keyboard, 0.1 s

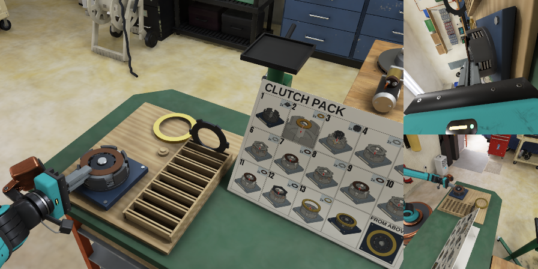R -292 644 605, 54 13 83, -8 99 -10, 2. Base. Camera 1629, -1 65 76, 100 1 0

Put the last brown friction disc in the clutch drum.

> x2
